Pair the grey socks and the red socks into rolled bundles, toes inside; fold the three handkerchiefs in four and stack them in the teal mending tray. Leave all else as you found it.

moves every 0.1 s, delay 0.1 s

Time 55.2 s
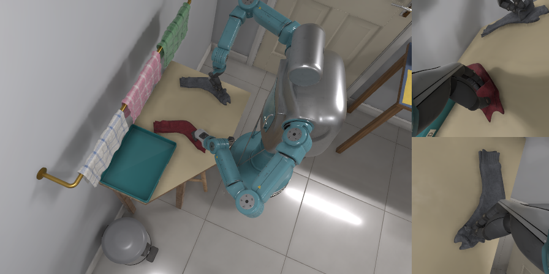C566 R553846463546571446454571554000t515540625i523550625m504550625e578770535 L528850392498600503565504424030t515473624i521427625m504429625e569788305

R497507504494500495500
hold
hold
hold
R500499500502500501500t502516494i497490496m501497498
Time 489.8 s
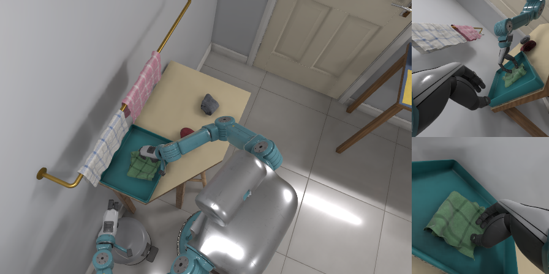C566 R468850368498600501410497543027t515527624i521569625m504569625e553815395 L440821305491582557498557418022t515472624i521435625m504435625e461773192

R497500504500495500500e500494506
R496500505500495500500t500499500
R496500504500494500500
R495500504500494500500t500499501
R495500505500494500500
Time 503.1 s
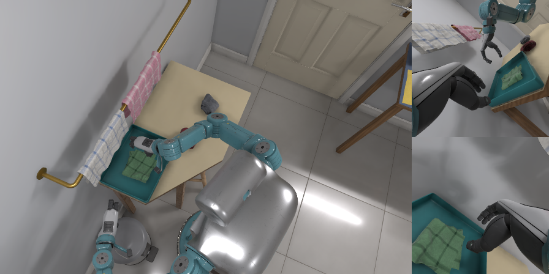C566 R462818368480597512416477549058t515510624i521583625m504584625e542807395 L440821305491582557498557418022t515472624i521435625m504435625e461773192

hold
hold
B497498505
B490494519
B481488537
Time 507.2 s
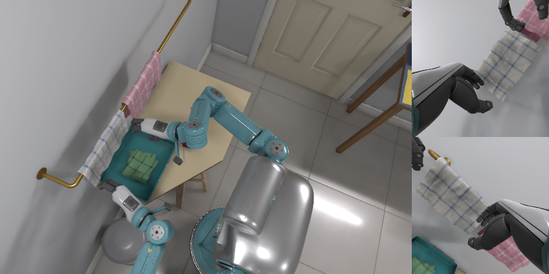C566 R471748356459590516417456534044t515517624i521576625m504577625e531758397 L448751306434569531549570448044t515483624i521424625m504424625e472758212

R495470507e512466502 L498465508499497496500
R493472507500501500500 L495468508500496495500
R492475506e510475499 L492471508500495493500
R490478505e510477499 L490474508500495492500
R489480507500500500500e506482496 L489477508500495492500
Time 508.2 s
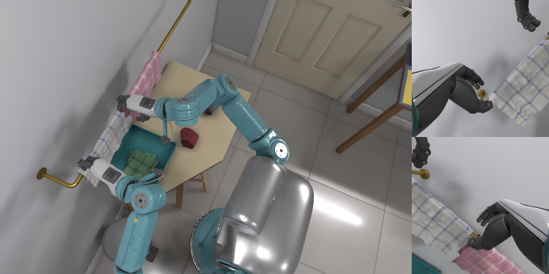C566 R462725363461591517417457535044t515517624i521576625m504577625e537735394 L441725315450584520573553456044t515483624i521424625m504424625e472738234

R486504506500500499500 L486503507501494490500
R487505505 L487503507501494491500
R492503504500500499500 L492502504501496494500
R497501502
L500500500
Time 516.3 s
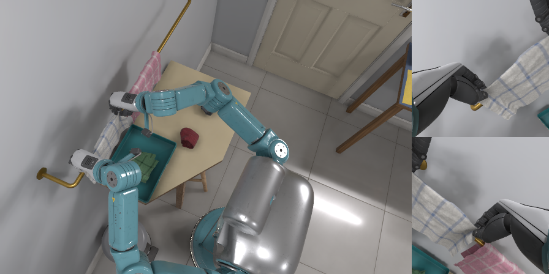C566 R452731367473596511412471537000t515539624i521553626m504551624e532737389 L433731321473596511588529463000t515459624i522446626m504447624e474735247

R500500500
hold
hold
hold
hold
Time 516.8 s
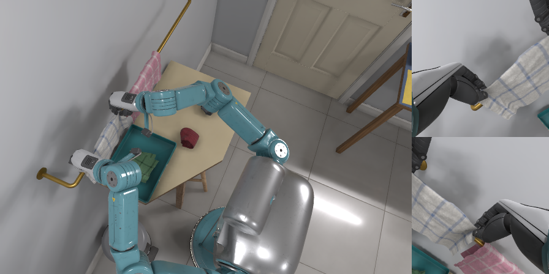C566 R452731367473596511412471537000t515539624i521553626m504551624e532737389 L433731321473596511588529463000t515459624i522446626m504447624e474735247

hold
hold
hold
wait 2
R503495499500500501500 L502495498501500501500
R506489498501500502500 L505489497501500502500
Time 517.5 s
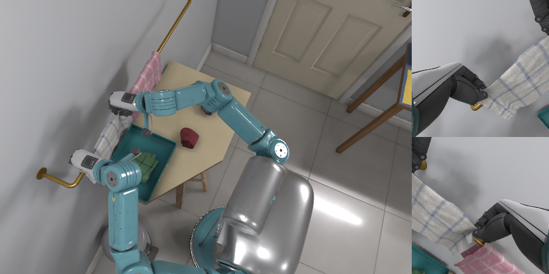C566 R452731367473596511412471537000t515539624i521553626m504551624e532737389 L433731321473596511588529463000t515459624i522446626m504447624e474735247

R508485497501500502500 L508485496501500502500
R508484497501500502500 L509485497501500502500
R509484497501500503500 L509484497501500503500
R510484496501500503500 L510483496501500503500
R512483495501500503500e507489500 L512482495501500503500
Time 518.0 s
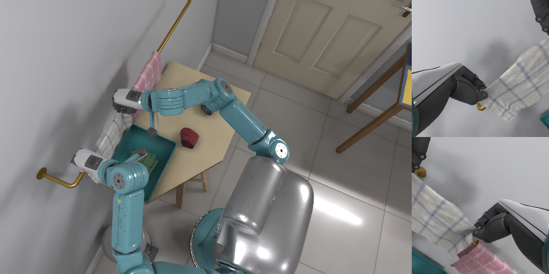C566 R456723365468594513413466536000t515539624i521553626m504551624e533733388 L437723319469594513587534464000t515459624i522446626m504447624e476732246

R514482494501500503500 L514482494501500503500
R517482494501500503500 L517483493501500503500
R520483493501500503500 L519483493501500503500
R522484492502500503500 L521484492501500503500
R523486491502500503500e512487503 L523486491501500503500
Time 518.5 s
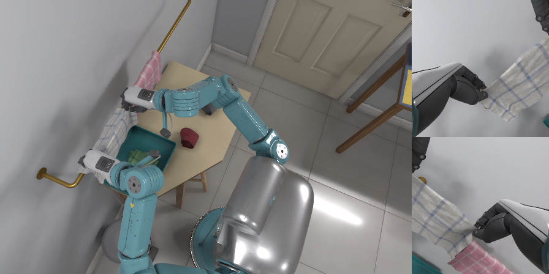C566 R465714362463592515416460536000t515539624i521553626m504551624e537728389 L445714315463592516585540464000t515459624i522446626m504447624e478728244

R524491491501500502500e516487506 L524491491501500503500e506489487
R524497492500500502500e517489509 L524497491501500502500e507488483
R522506493501500502500e516493511 L522505492501500502500e506492482
R519512494e517495512 L519513494e504495482
R516521495500500501500e517497514 L516521495e504497481
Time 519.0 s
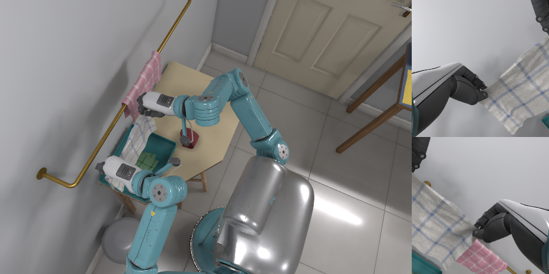C566 R476712357459589518418455535000t515539624i521553626m504551624e545723392 L457712311459589518582545465000t515459624i522446626m504447624e481723237

R514526496e517499515 L514526496500500500500e501500483
R511531498e512504514 L511530498e497507487
R508532499 L508533499500500500500
R504534500 L504534500
R502533500 L502532500
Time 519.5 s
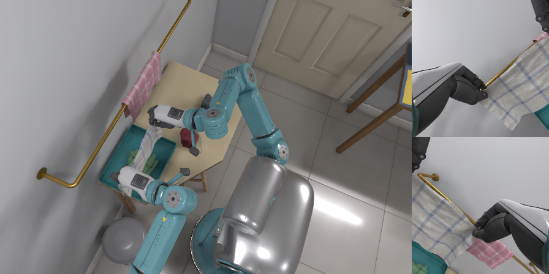C566 R482727355458589517418454535000t515539624i521553626m504551624e552724399 L463727309458589518582546466000t515459624i522446626m504447624e480724229

R500532502 L500531501
R498531502 L498531502
R496531503 L496532503
R494531504 L494531504
R493530504e499513507 L493530504e494513498
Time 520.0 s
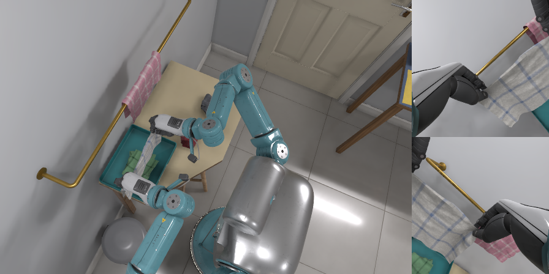C566 R481744357458589517418455535000t515539624i521553626m504551624e550732404 L462744310458589518582546466000t515459624i522446626m504447624e475732228

R492530504 L492530504e495512498
R492530504 L492530504
R492530504 L492531504
R492530505 L492530504
R493531504 L493530504
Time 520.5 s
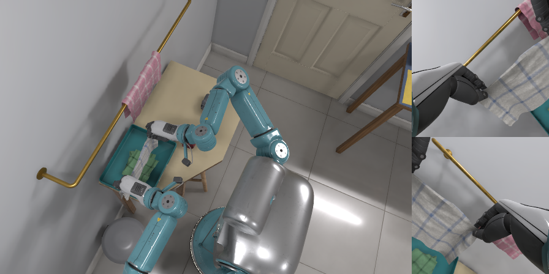C566 R477760359458589517418455535000t515539624i521553626m504551624e549740407 L458760312458589518582545466000t515459624i522446626m504447624e472740228

R493531504 L493531504
R493530504501500501500e499515504 L493531504500500501500e496511501
R493530504e499514504 L492530504501500501500e497513501
R493529504500500502500 L492528504501500502500
R491528505500500502500 L492528504501500502500
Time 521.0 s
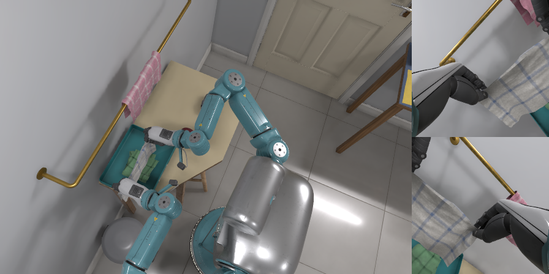C566 R474776361457589518418454534000t515539624i521553626m504551624e547749410 L454776315457588518582547466000t515459624i522446626m504447624e469748229

R490528506501500502500 L491529505
R489526507501500502500 L489527506501500502500
R488524506501500502500 L487524507501500503500e497520504
R486523507501500503500 L486522507501500503500
R485521508501500503500 L485521508501500503500
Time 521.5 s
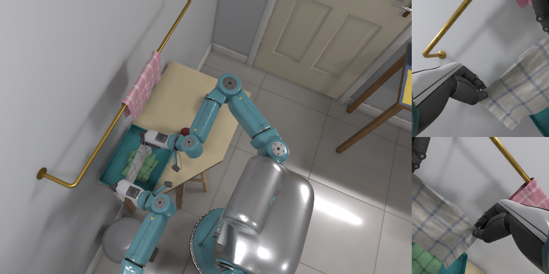C566 R468789364454587520420450534000t515539624i521553626m504551624e547758411 L448789318454586519580550467000t515459624i522446626m504447624e468758230

R484520509501500503500 L483520508501500503500
R483517509501500503500 L483517509502500503500
R482514509501500503500 L482515509502500503500
R481512509501500503500 L481512509501500503500
R481510509 L481510509
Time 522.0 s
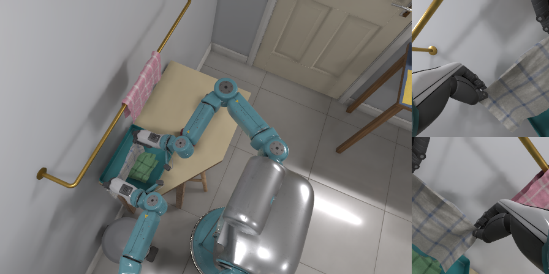C566 R459799369450584521423445533000t515539624i521553626m504551624e546765411 L439799323449583521577555468000t515459624i522446626m504447624e467766233

R482508509501499502500 L482508509501501501500e499503504
R482506508 L482506508501500501500e499501504
R482505508500500501500 L482504507e500502506
R483503508 L483503507500500501500e500502506
R484502508 L484503507e500502506
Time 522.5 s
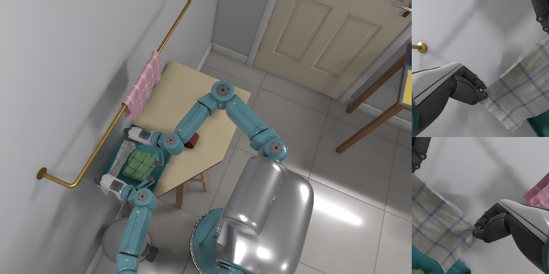C566 R449802374448582522424443532000t515539624i521553626m504551624e544769409 L430802328448582522576557469000t515459624i522446626m504447624e467768236

R484502507 L484503507e500502506
R486501506 L486501506e500501506
R492501504 L492500504
hold
hold
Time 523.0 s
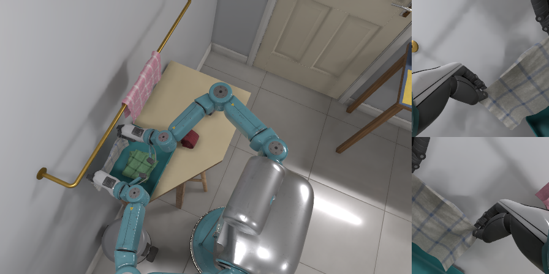C566 R443803377448582522424443532000t515539624i521553626m504551624e542769408 L423803331447582522576557468000t515459624i522446626m504447624e467769239

hold
hold
hold
hold
hold
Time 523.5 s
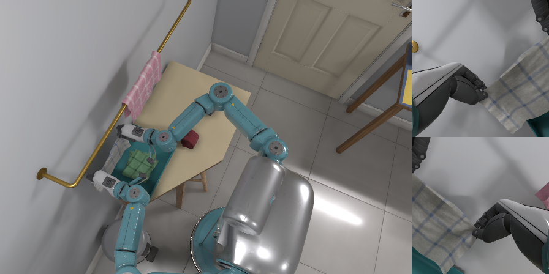C566 R443803377447582522424443532000t515539624i521553626m504551624e542769408 L423803331447582522576557468000t515459624i522446626m504447624e467769239

hold
hold
hold
hold
hold
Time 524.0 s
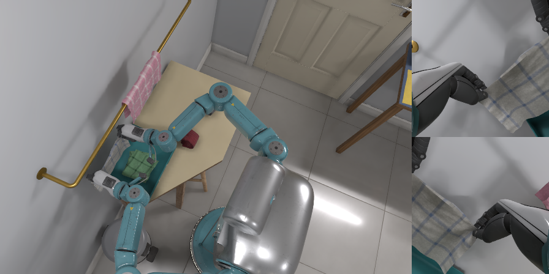C566 R443803377447582522424443532000t515539624i521553626m504551624e542769408 L423803331447582522576557468000t515459624i522446626m504447624e467769239

hold
hold
hold
R500501500 L500501500
R502506499 L502504499
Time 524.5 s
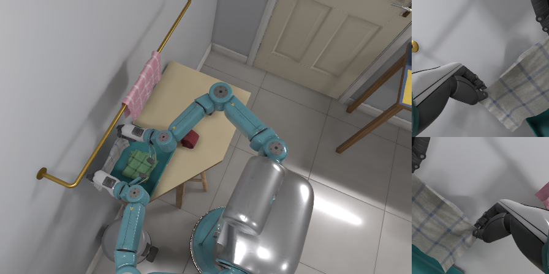C566 R443803377447582522424443532000t515539624i521553626m504551624e542769408 L423803331447582522576557468000t515459624i522446626m504447624e467769239

R505511499 L505508499
R506514499 L506510498
R506514499e502505501 L506510499
R506514498e502505501 L506510498
R507514498e502506501 L507510499
